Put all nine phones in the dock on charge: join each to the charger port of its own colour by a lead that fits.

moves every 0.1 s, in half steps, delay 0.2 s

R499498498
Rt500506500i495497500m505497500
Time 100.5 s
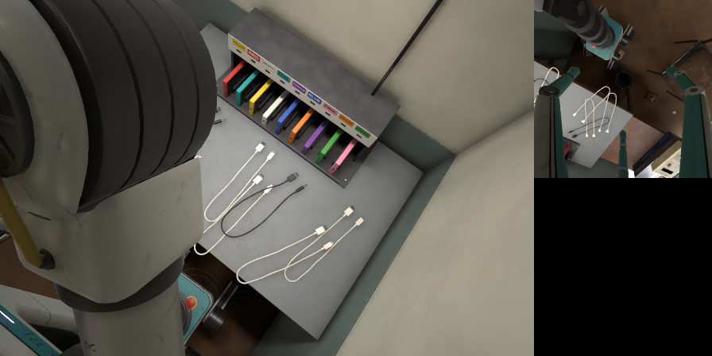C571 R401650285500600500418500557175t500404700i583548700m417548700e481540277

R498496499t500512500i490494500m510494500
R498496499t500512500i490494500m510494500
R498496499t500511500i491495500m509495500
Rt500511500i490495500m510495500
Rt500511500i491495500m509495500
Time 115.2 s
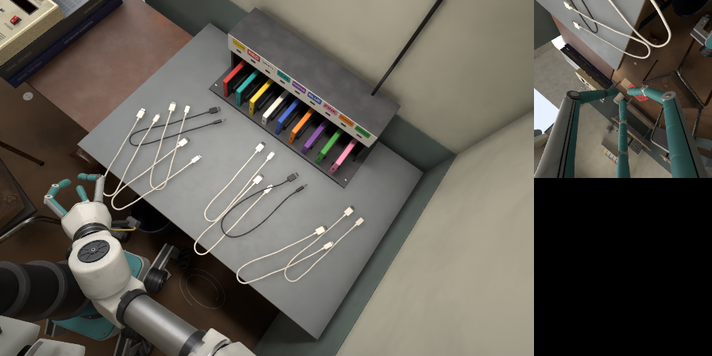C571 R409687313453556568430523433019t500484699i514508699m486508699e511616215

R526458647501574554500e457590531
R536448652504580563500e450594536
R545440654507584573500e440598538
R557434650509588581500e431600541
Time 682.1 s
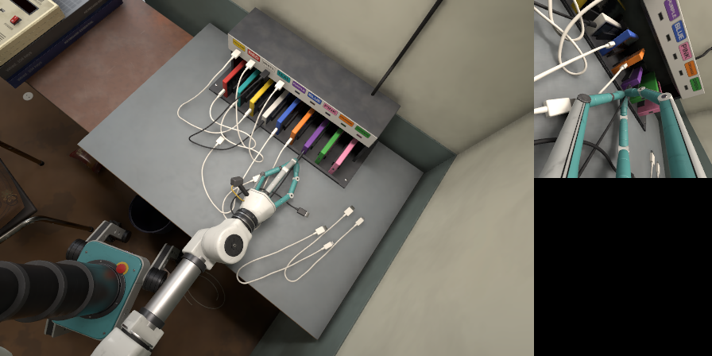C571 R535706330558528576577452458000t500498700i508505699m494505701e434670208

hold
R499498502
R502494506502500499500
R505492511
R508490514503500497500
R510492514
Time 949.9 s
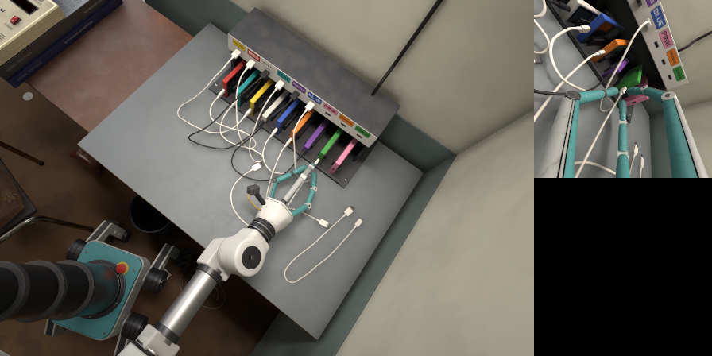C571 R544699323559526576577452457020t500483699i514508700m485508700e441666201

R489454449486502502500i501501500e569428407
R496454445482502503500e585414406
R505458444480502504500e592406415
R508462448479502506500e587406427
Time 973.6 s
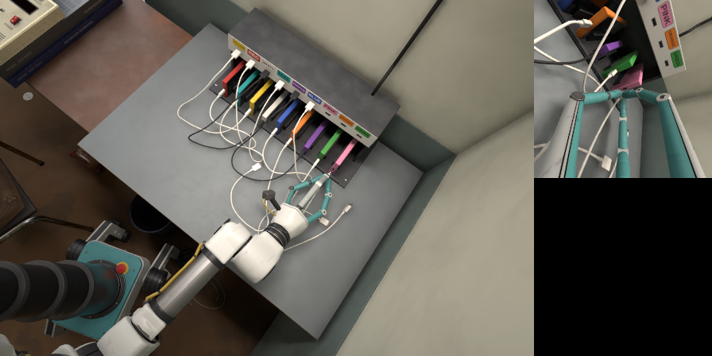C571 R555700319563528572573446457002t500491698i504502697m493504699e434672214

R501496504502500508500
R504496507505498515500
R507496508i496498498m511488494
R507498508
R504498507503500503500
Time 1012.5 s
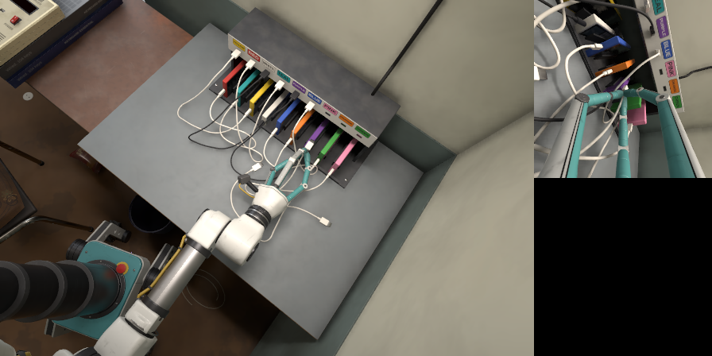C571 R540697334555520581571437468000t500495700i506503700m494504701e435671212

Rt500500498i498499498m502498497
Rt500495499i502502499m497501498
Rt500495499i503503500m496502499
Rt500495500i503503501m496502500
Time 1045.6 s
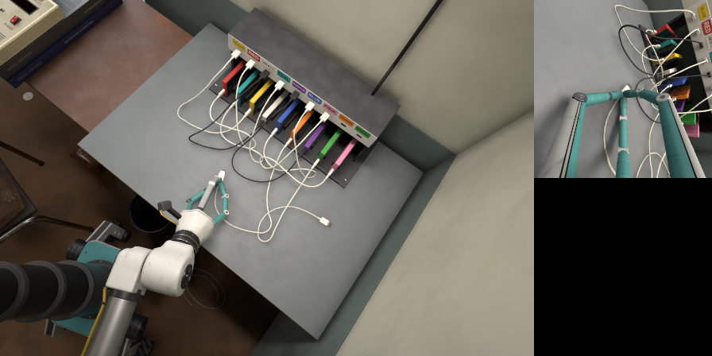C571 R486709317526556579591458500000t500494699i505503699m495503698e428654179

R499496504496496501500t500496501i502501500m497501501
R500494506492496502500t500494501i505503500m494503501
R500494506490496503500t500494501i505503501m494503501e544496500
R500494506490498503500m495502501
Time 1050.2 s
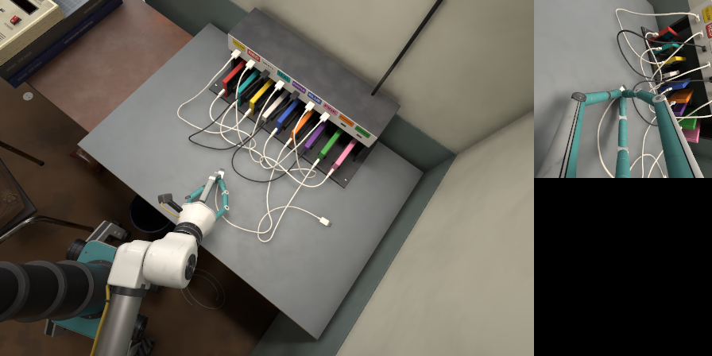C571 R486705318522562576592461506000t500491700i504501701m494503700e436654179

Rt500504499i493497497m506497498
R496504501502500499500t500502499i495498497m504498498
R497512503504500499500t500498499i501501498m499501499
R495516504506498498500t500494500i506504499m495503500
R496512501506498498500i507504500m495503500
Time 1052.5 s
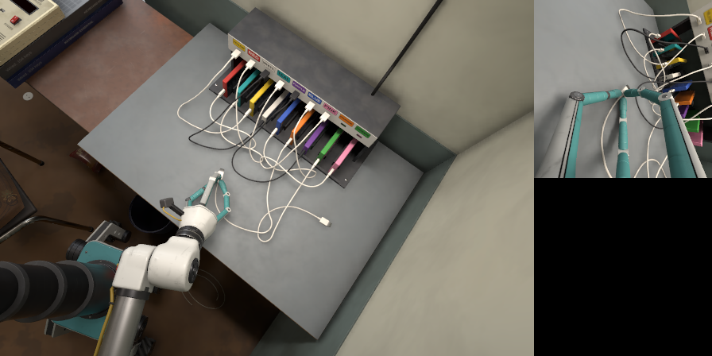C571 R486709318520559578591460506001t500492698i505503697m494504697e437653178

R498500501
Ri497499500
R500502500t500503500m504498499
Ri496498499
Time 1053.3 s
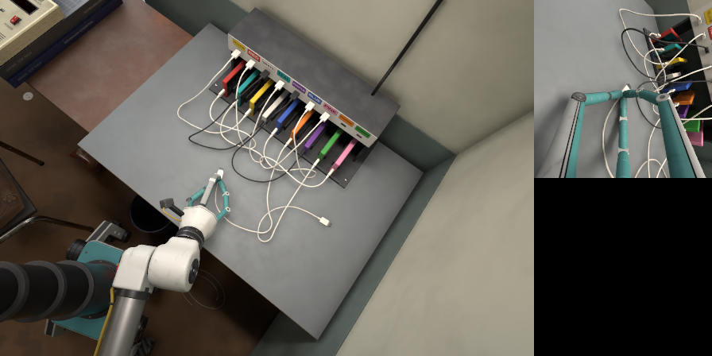C571 R486709318520559578591460506000t500493698i505503698m494504698e436653178

Rt500505498i494496497m507495497
Ri493496497
hold
Rt500506498i492496497m508495497
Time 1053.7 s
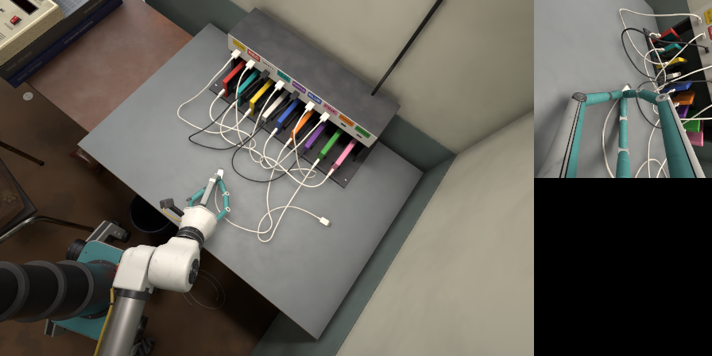C571 R486709318520559578591460506000t500494698i504502698m495504698e437653178

Rt500507497i491495496m509494496
Rt500508497i490494495m511493495
Rt500508497i489494495
R498496501t500503498i495497497m505496497
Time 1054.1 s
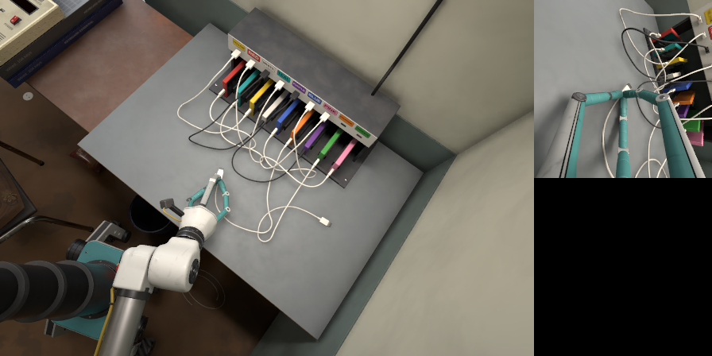C571 R486709318520559578591460506000t500494698i504502698m495504698e437653178

R498494501t500493501i505503500m495502500
R496492501t500487501i512507501m488506501
R497492503t500487502i512507502m488506502
R497492503t500490501
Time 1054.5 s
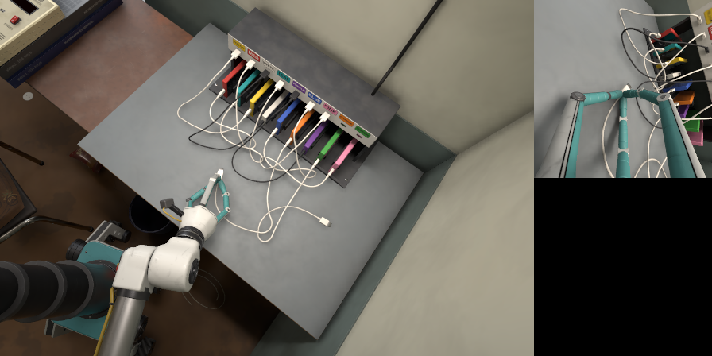C571 R486709318520559578591460506009t500489698i509505698m490506698e437653178

R497494503t500492501m496502501
R497494503t500493501m497502501
R497494503t500495502
Rm499500500
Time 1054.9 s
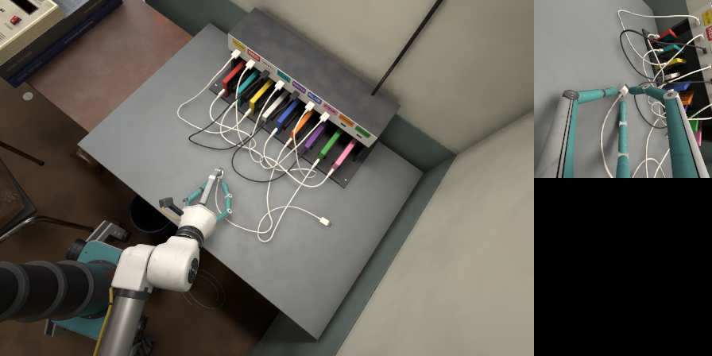C571 R486708318520559578591460506026t500480699i517510700m483510699e437653178

Rm501499500
hold
Rt500499500
hold
Rt500500499
Rt500501500
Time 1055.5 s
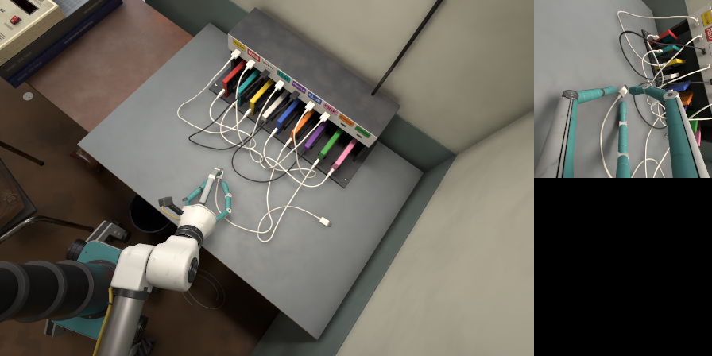C571 R485707318520559578591460507027t500479700i517510700m483510700e437653178

hold
R499498502t500502500
R500498508499494498500
R503498516498490499500
R506496521496488499500
R505498526494488502500
R505500524
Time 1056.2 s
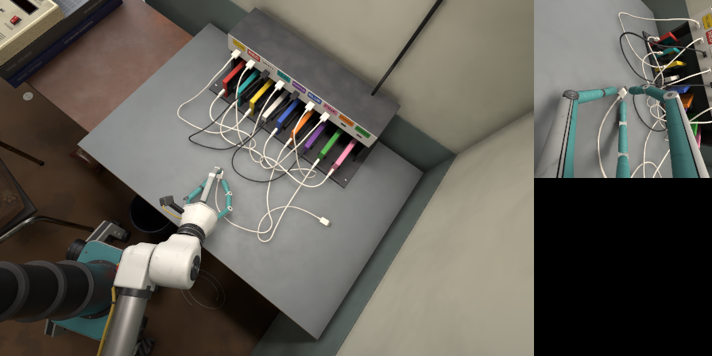C571 R486707320518559578591459510026t500480700i517510700m483510700e439653178

R502500522i499500500m501499500
R501500516t500505499i494497498m507496498
R499502511t500502500i498499500m502499500
Rt500502499i497498499m503499499
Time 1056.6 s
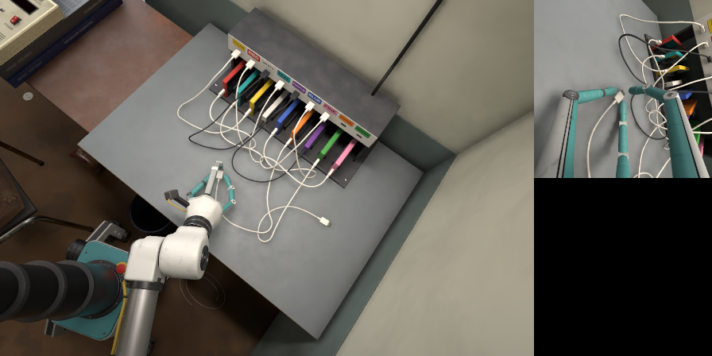C571 R486707323514561578591460514025t500480700i516510700m484509700e447653181

R498502501t500506498i493496498m507496498
R498502499t500508498i490494497m510494497
R498502499
Rt500507498m507493497
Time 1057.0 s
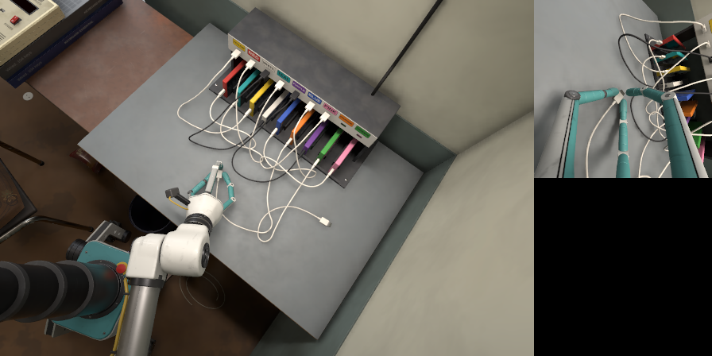C571 R486708324514561578591460514013t500485698i509506697m489508699e448653182

Rt500507498i498499499m506491497
hold
Rm506490497
hold
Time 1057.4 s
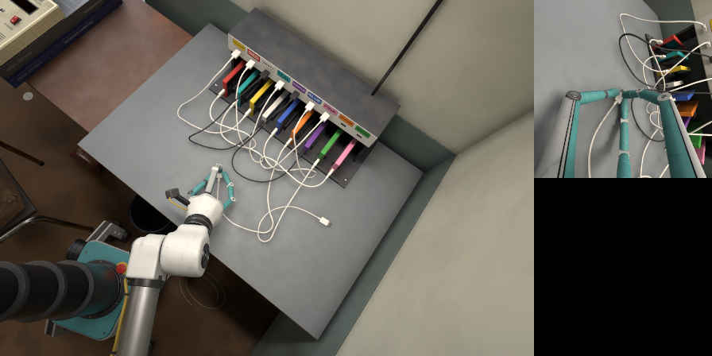C571 R486708324514561578591460514007t500486698i503502696m491508698e448653182

hold
R498496501
R498492501
R498488501m505489497
R498484501
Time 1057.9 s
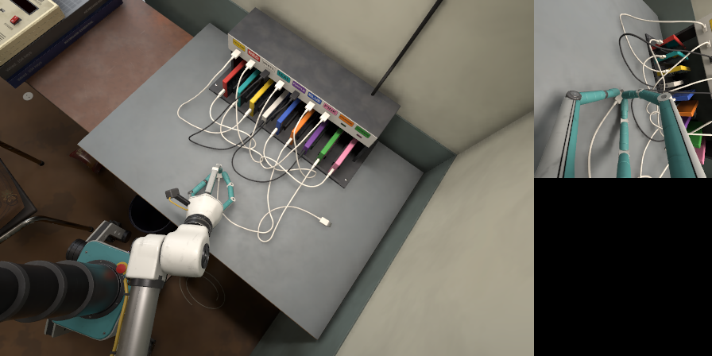C571 R486708324514561578591461514007t500486698i503502695m491508699e448653182

R498484501t500505499i503501501m502492498
R498484501t500501500i504502502m504498498
R498486501t500501500i503502502m505498498
R498488501
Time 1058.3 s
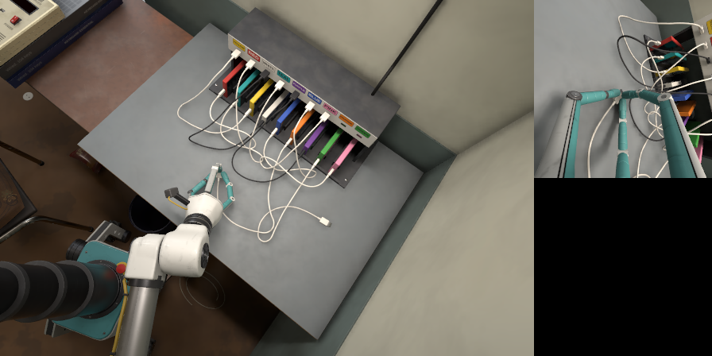C571 R486707324514561578591460514006t500488698i504502696m489505699e448653181

Rt500503500m503496499
hold
Ri499499500m504495499
Rt500504499i498499500m505494498
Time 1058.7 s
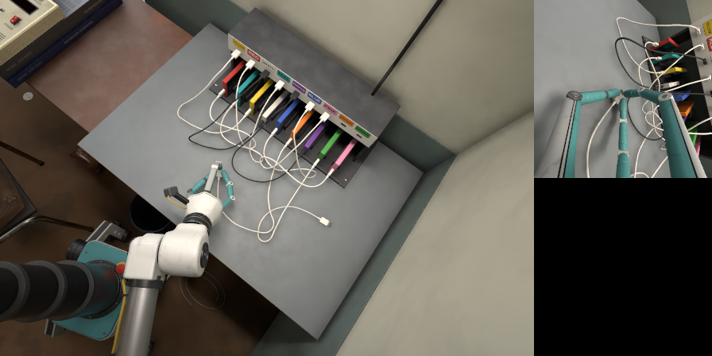C571 R486705324514561578591460514009t500487698i507504698m490507699e449653181

Rm506494498
Rt500503499m505494498
Ri501500500m505495498
hold
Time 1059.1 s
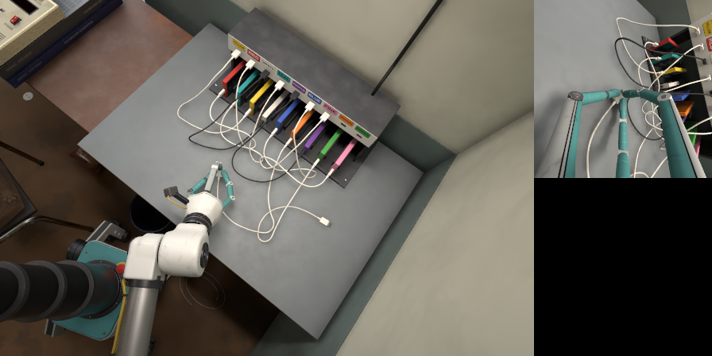C571 R486705324514561578591460514007t500489699i505503698m489506700e449653181

Rt500501500i502501501m504496498
R502498501500504500500i502502501m503497498
R507498502498510501500t500500501i502502501m502497499
R511496503498518499500i502501500m502498499
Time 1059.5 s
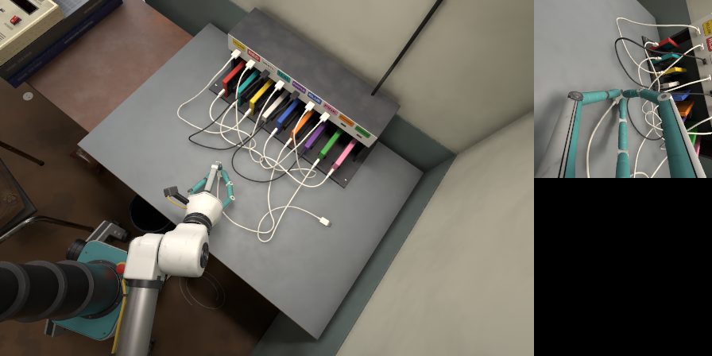C571 R486705324514561578591460514008t500488699i506504698m489506700e448653181

R516496504496524499500
R520496505496530499500t500501499i501500500
R524496505496534501500m502499499
R527496507496538501500
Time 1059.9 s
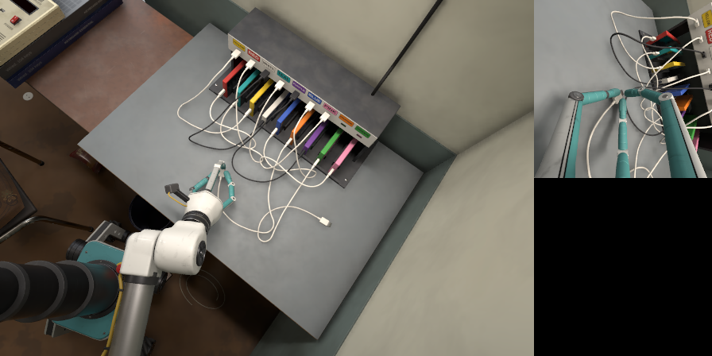C571 R489705324522562575592461506011t500487700i508505698m488506700e440658185

R527496507494538502500e426544566
R525496507494538502500t500504499i497498499m505495498e432540568
R525496507494536502500i496498499m506494498e441534569
R524496505496532501500t500504499i496498499
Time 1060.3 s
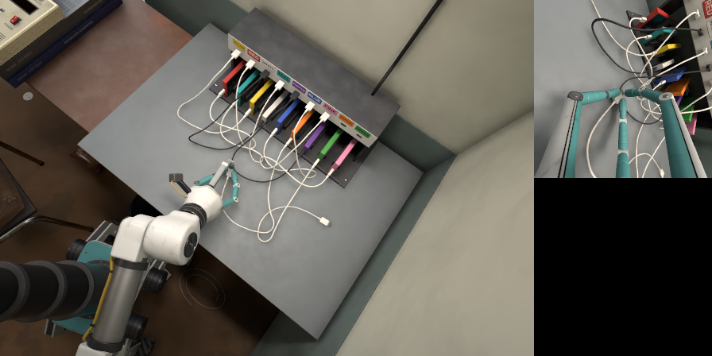C571 R495704324535564568592461489011t500487699i509505698m489506700e427665195

R523496506496528501500t500503499i499500500m505495498
R516496504498522501500
R511496503498516501500t500501500i502501501m504496498
R504498501m504498498
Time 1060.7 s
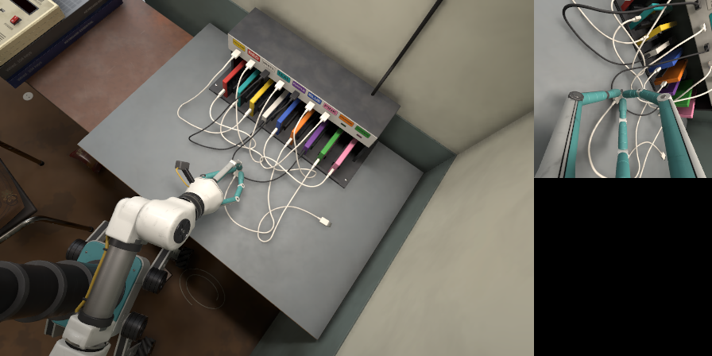C571 R499704325546566559589462474007t500489699i505503698m489506700e420669205

Rt500500501i503501500
Ri502501501m503499499
R498498501500502500500t500501499m501498499
Rt500501499i501501501
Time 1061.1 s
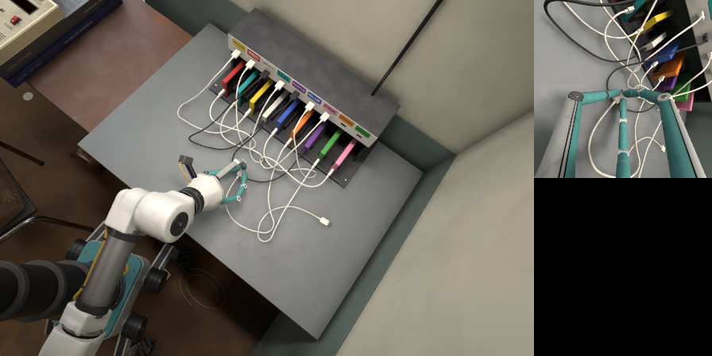C571 R501704325549567557587462470009t500487700i507504698m490507700e418670208

hold
hold
R498500501496500501500i501500500m501498500
R499502502495500504500
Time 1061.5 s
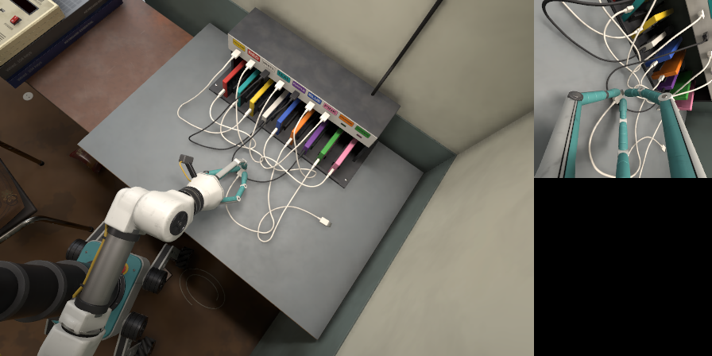C571 R501704325549567556587462469011t500487699i509505699m489507699e418670208

R501504502491500505500
R501506502490500507500
R501504502
R501502502493500504500
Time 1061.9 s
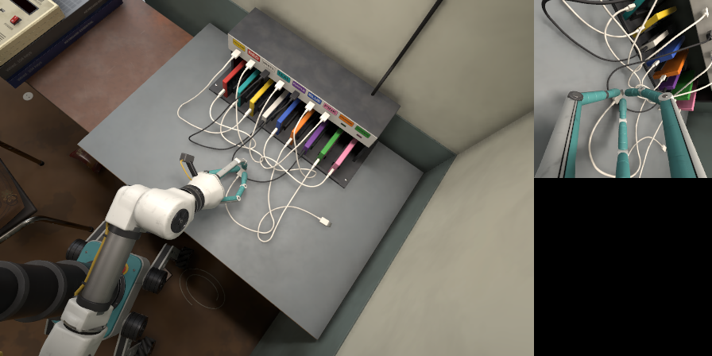C571 R501705325548569554588463470011t500487699i509505699m489506700e420671210

R498502501
R498500501m501499500
Rm501500500
Rt500499500m499500500
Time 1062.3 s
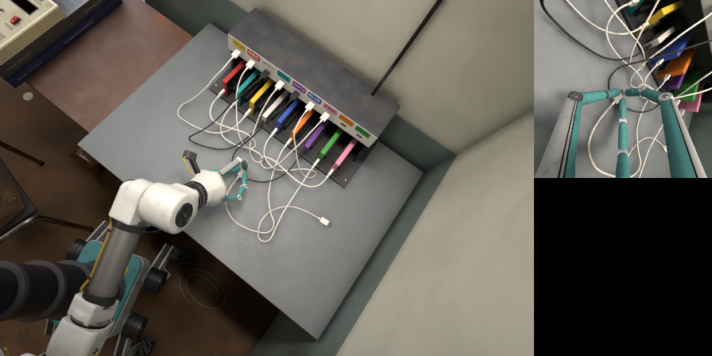C571 R501706325546572551589464472011t500487699i509505699m489506700e421671212

Rt500498500i501501500m498501500
Rt500497500i502501500m497501500
Rt500497500i503502500
Rt500499500m498501500
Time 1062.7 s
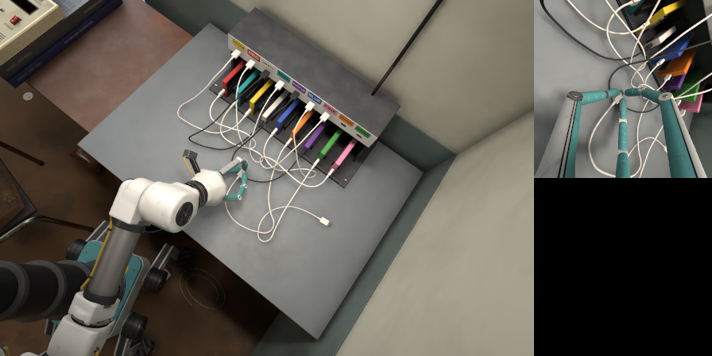C571 R501706325546573551589464472013t500486699i510506699m488507700e422671212

Rt500501500
Rt500501500i502501500
hold
Rt500499500
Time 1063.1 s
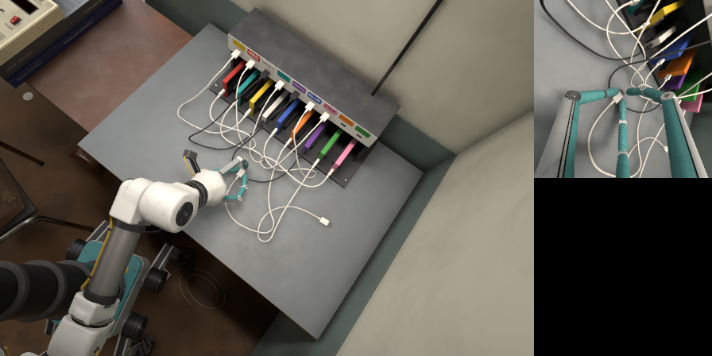C571 R501706325546573551589464472018t500484699i512507699m486508700e422671212

R495498497
R494498493
R490496488
R487496485m500500499
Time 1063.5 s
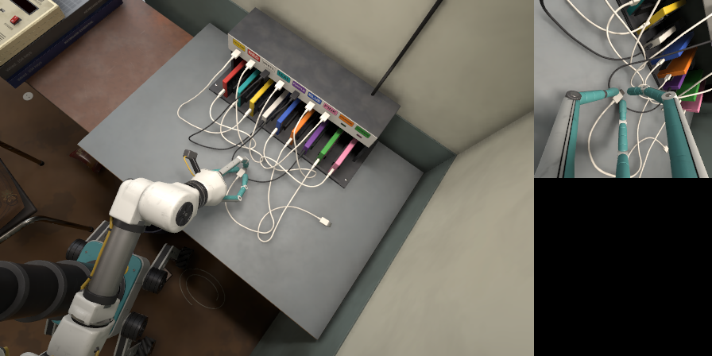C571 R501706325546573551589464472019t500484699i514508699m485508700e421671212

R486498481
R486500479
R489500483
R490500488
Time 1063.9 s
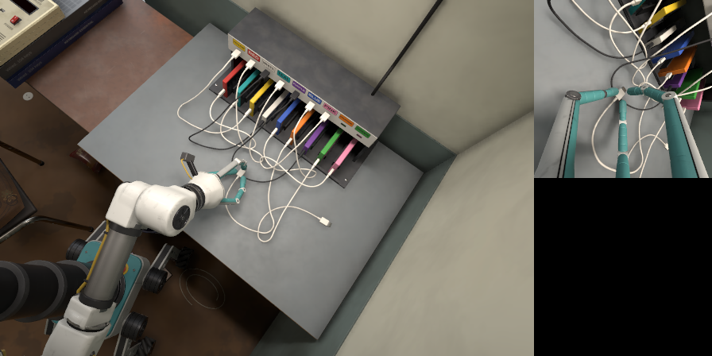C571 R499706322546573551589464472019t500484699i514508699m486508699e419670209

hold
hold
hold
hold
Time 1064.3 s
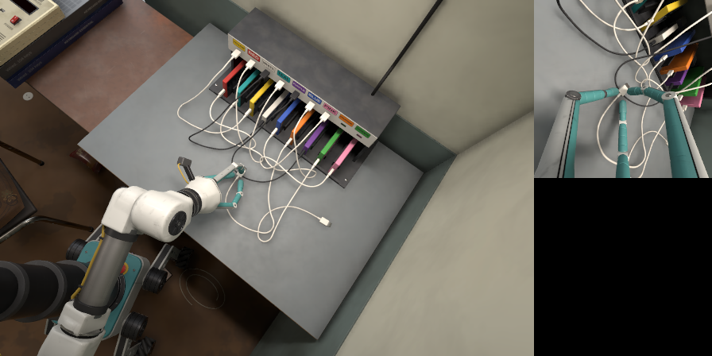C571 R498707321546573551589464472020t500484699i514508699m486508699e418670208

R497500497508490498500t500504500i496498500m504498500
R494504495515482494500
R493508492520482490500t500501500i499499500m501500500
R493512492523488485500t500505499i494496498m506497498
R494512493525494484500t500501500i499500500m501500500
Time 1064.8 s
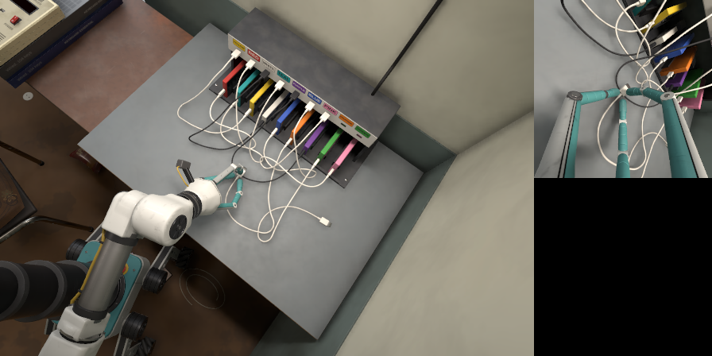C571 R498707321544570557590463475012t500487699i511506699m489506699e418668202

R494510495523498485500t500503499i496498499m504498499
R498506499516500489500t500498501i502502501m498501501
R499504502i502501501
R502502506m498501501
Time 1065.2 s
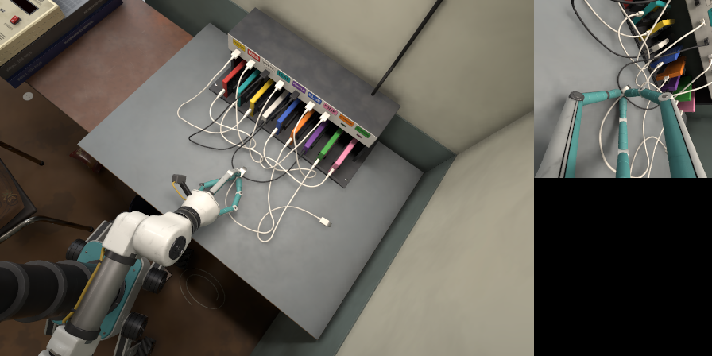C571 R497708320546560565588460474007t500489699i508505699m491505699e413665198

R502500508
R502498508
R502498508
R502498506e515502500
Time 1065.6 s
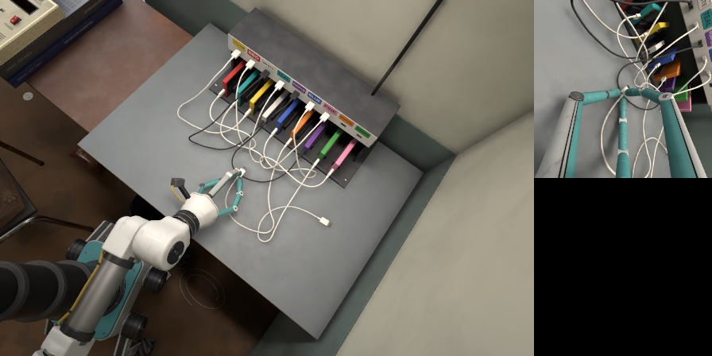C571 R498708321548556567587459472010t500488699i510506700m490506699e410665198

R501498504
hold
R498500499
hold
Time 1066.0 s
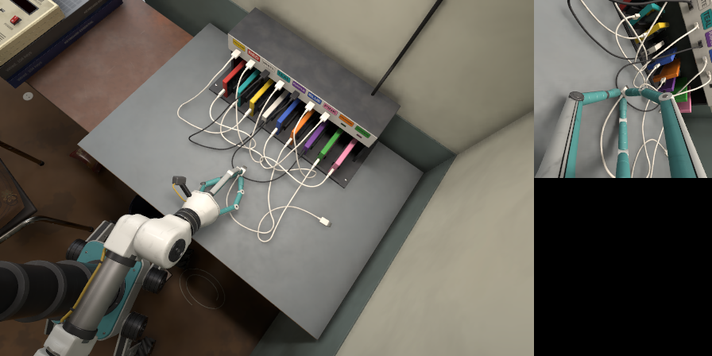C571 R498708322548556567587459472011t500488700i510506700m490506699e412666199

hold
hold
hold
R498498499500498500500
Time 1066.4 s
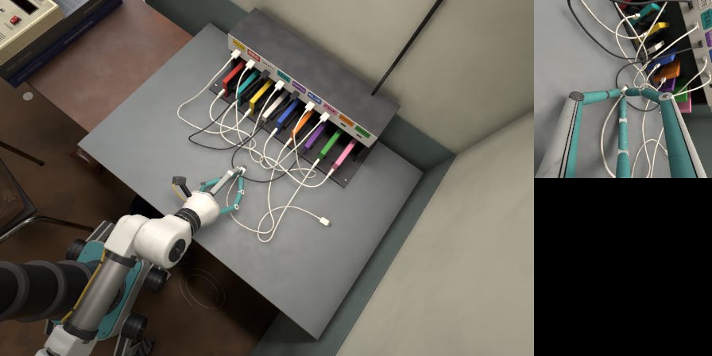C571 R498709322548556567587459472010t500488699i510506700m490506699e412665198

R495500497500496500500t500501500i499500500
Rt500504499i494497498m505497498
Rt500504499i494496498m506496498
R498500501t500503499
Rt500503499
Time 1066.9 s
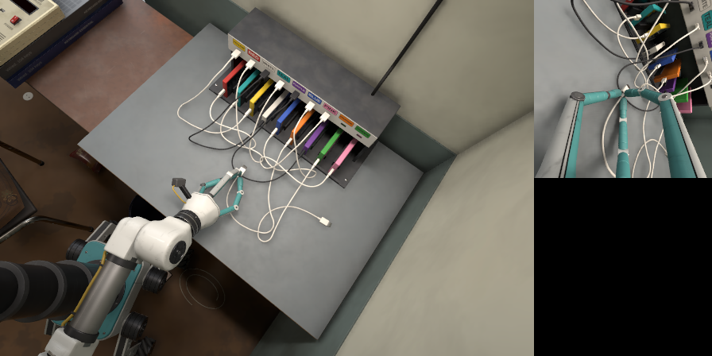C571 R498709321547556568587459474003t500491699i505503698m493504698e413665197

hold
Rt500504499i497498499m504497499
Ri496498499m505497499
R498500501t500504499
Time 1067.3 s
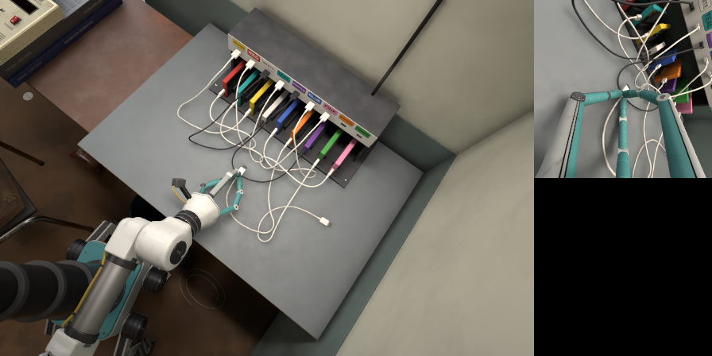C571 R498709321547556568587459474002t500492699i505503698m493504698e413665197

Rt500505499m506496498
Ri495497499
Ri495497498
Rt500505498
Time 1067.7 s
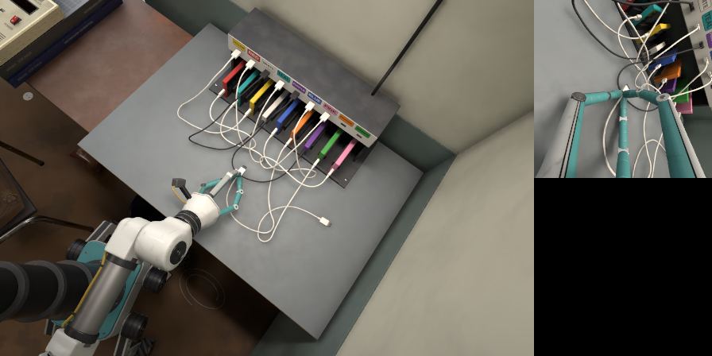C571 R498709321547556568587459474001t500492699i505503698m494505699e413665197

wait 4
R498498501t500506498i494496498m507495497
R498496501
R498494501503500497500
R498492499507500494500
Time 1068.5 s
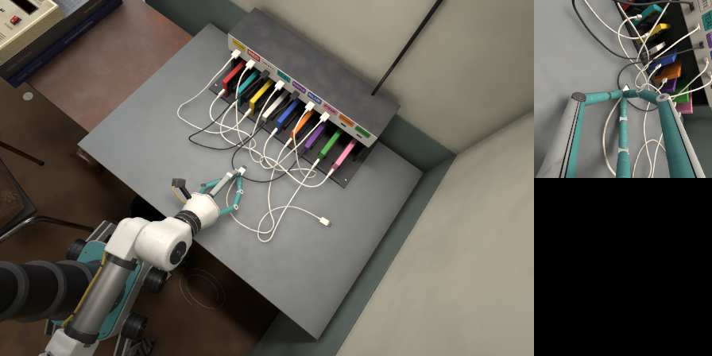C571 R498709321547556568587459474001t500493699i505503698m494505699e413665197

R498490499510500493500
R498488499514500490500
R498488499516500489500
R497488497516500489500
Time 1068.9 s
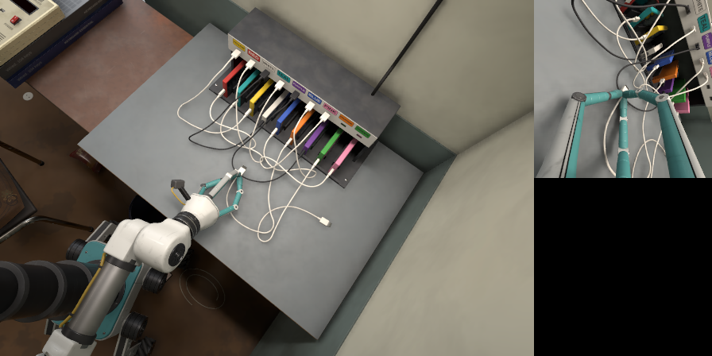C571 R498708321548552570586457472000t500492699i504502698m494505699e409664197

R497488497516500489500
R495488497516500489500
R496490499514500492500
R496492499510500493500
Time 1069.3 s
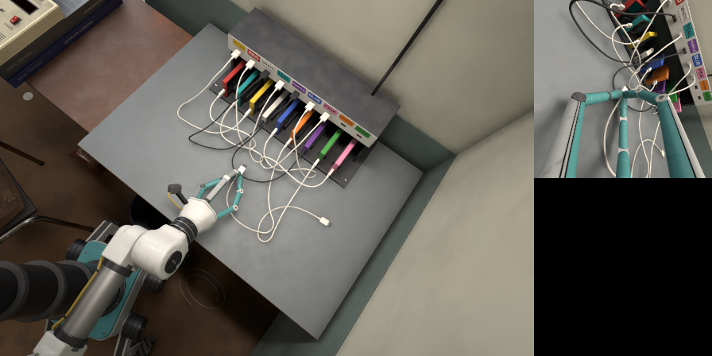C571 R498706321551543574583455469000t500492699i504502698m494505699e404663197

hold
hold
hold
hold
